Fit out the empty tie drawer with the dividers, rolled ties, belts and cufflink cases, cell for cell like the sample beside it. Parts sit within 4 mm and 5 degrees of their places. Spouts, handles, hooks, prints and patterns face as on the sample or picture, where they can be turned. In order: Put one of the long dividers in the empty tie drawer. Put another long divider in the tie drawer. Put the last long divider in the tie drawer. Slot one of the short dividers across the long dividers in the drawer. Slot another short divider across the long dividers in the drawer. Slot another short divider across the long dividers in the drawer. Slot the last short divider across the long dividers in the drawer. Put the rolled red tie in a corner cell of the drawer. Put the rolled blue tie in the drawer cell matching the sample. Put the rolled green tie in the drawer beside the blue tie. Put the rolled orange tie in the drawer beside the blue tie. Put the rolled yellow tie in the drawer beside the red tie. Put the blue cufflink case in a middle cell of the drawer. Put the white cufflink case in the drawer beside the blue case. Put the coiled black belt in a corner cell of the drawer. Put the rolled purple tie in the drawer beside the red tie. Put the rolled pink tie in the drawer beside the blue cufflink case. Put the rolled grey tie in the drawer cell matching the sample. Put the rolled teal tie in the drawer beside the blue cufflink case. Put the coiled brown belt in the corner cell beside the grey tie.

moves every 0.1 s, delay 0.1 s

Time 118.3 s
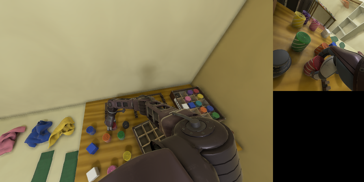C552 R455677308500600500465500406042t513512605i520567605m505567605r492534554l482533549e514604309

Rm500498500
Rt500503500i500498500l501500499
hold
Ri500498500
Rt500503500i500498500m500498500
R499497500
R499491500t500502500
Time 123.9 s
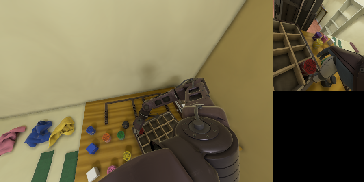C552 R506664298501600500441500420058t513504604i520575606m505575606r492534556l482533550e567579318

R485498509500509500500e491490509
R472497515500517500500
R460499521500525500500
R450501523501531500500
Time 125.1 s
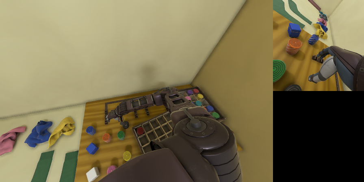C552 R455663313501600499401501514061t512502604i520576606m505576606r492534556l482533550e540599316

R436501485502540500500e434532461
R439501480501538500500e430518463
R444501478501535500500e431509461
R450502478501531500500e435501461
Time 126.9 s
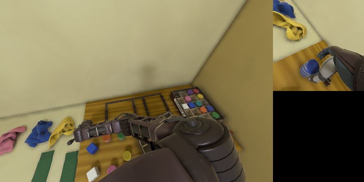C552 R414670300500600500450500587061t512502604i520576606m505576606r492534556l482533550e491609287

R499519500t500511500i500489500m500489500
R500515500t500507500i500494500m500493500
Ri500500499m500499500r500500499
R500504499t500503500i500500499m500499500r500500498l500500499
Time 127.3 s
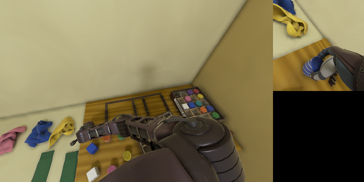C552 R414677300500600500451500587046t513510605i520568606m505568606r492534556l482533550e488608285

Ri500499500
Rt500503500r500500498l500500498
Rt500503500i500498501m500498500
Ri500498500m500498499
hold
Rt500503500i500498500
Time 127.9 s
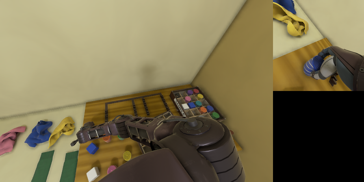C552 R414677300500600500451500587042t512513605i520568606m505567605r492534553l482533548e488608285

Rm500499500
Rm500498500
Ri500498500
Rt500503500m500498500
hold
R500498500m500498500
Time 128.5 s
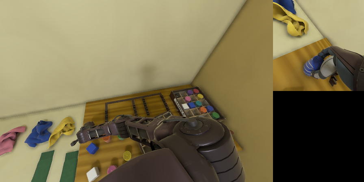C552 R414677300500600500451500587038t512515605i520566606m505565605r492534553l482533547e488608285

R500491500i500498500
R500479501
R499467501l500500501e507491525
R504461505500497500500r500500501e511486534
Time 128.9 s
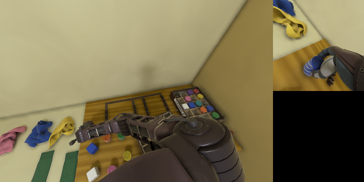C552 R414672301500600500451500587037t512515605i520565606m505564605r492534553l482533548e490608287

R511463511500493500500e518486538
R522473521500488500500e531489541
R532485532500483500500e543489544
R541495539500479500500e554489543
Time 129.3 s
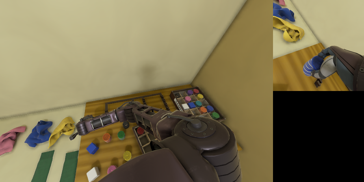C552 R420659306500600500441500581036t512515605i520565606m505564605r492534554l482533548e497603301

R548499543500475500500e563486539
R554501543500472500500l501500501e566480536
R557501540500471500500r500500501e564471533
R559501535500470500500
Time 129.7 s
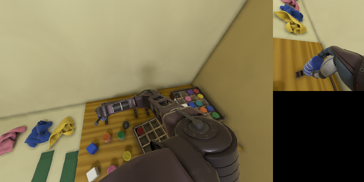C552 R438658323500600501417500556036t512515605i520565606m505564605r492534554l482533549e519599315

R561501530499469499500
R555501524500472499500
R544501517500478500500
R535501510500482500500m500499500
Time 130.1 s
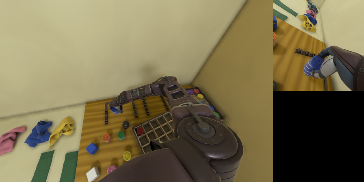C552 R461658334500600501402500520036t512515605i520565606m505564605r492534555l483533549e540584325

R531501508500484500500
R531501508500485499500e510473507
R533501506500485499500e523492498
R536501503500483499500e535509489
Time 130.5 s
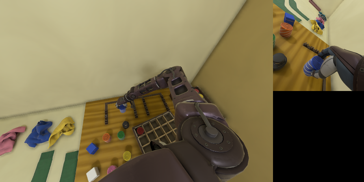C552 R474658338500600501400500499036t512516605i520565606m505564605r492534555l483533549e545573329

R539501501500481500500m500499500e537514485
R546500499500478500500
R556501496500473500500
R565501492500468500500
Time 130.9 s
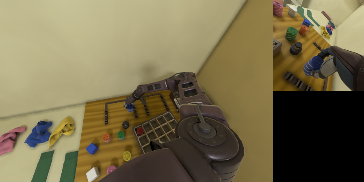C552 R490658338500600500404501473036t512516605i520565606m505564605r492534555l483533549e557577324

R568501488500467500500
R567500483500468500500
R566501479500469499500
R565501475500470499500
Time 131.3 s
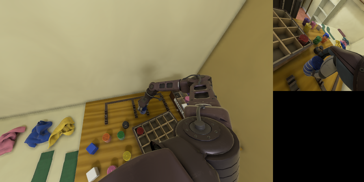C552 R516658333499600501424500435036t512516605i520565606m505563605r492534555l483533549e570576318

R563502473500471499500e525483487
R557501473500474499500
R549501474500478499500
R537501479500483499500
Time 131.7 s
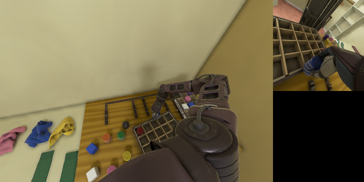C552 R540658324500600501452500412036t512516605i520565606m505563605r492534555l483533549e580570313

R526501484499488499500
R514501490499493499500
hold
hold
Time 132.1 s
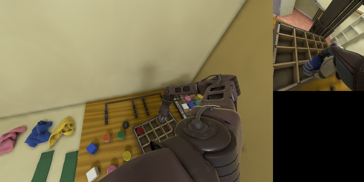C552 R549658318500600500466500406036t512516605i520565606m505563605r492534555l483533549e585568309

hold
hold
hold
hold
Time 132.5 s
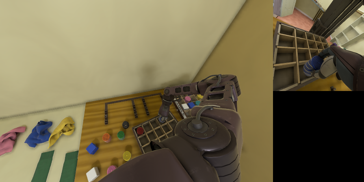C552 R549658318500600500466500406036t512516605i520565606m505563605r492534555l483533549e585568309

R499501500
hold
hold
R499501500
R500505500
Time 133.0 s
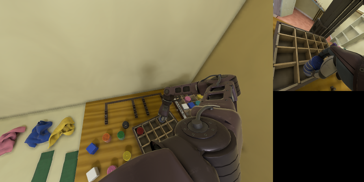C552 R549658318500600500466500406036t512516605i520565606m505563605r492534555l483533549e585568309

R502511500500500499500m500499500
R502520499
R500526499
R499527499
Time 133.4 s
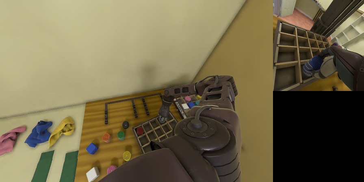C552 R550662319501600500466500406036t512516605i520565606m505563605r492534555l483533549e583570310

R499524500
R499518500
R499513499
R499507500t500498500i500502500m500502500
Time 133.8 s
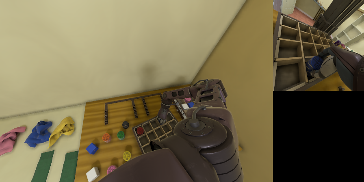C552 R550671318501600500466500406036t512516605i520565606m505563605r492534555l483533549e579576311

R499504500t500493500i500506500m500507500
Rt500489500i500509500m500510500r500500501l500500501
R500501499m500508500
Rm500505500
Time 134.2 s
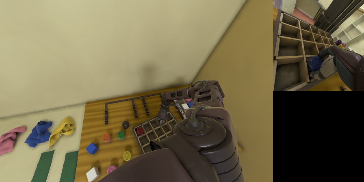C552 R550673319501600500466500406048t512509605i520570606m505569606r492534555l482533550e578578311

Ri500503500m500504500
hold
R499497499t501498499i500504499m500504499
R499491499t501497499i501504499
R498482499t501498500m499502500
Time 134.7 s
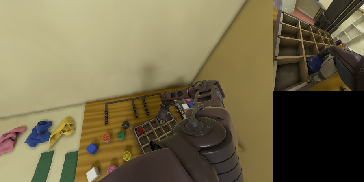C552 R550673318501600500466500406056t512505605i519573606m506574605r492534556l482533550e578577311

R495475498501501501500t500499500i501500500m500499500
R485476494t500499500i500501500m500500501
R473485490500503501500
R459494486499505500500e494499506
